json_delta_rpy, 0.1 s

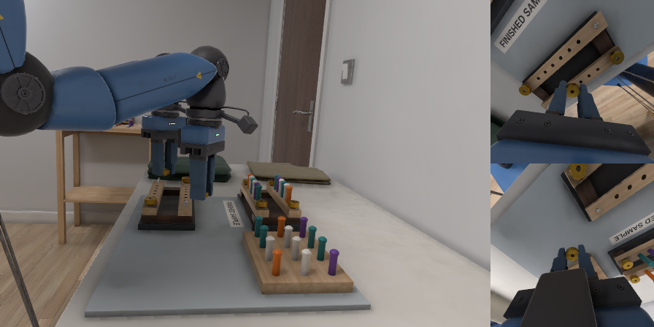R 441 -28 892, 0 0 -100, 66 75 0, 24. L 413 171 893, 0 -1 -100, -92 -39 1, 24. Base. Camera 232 -641 1067, 43 89 -18, 90 -42 7

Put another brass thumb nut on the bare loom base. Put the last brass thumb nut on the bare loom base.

{"right": {"position": {"x": -0.8, "y": 15.9, "z": 0.4}, "rotation": {"roll": -0.2, "pitch": 0.0, "yaw": 11.5}, "grip": 0.00}, "left": {"position": {"x": 1.7, "y": 17.8, "z": -0.1}, "rotation": {"roll": 0.0, "pitch": 0.0, "yaw": 11.0}, "grip": 0.00}}
